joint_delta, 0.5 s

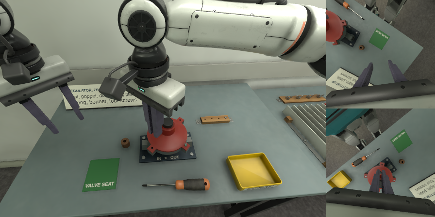R joints 101 10 -86 98 102 -95 130, 375 21 175, 0 -2 -100, 65 76 -1, 8. L joints 117 59 -104 114 -74 93 -81, 403 267 178, 0 0 -100, -71 71 0, 57. Torso joints 369. Base. Head 0 46. Camera 150 0 489, 70 0 -72, 0 -100 0

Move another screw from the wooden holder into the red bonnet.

R459487455519454555524492 L500500500500500500500500 E499500
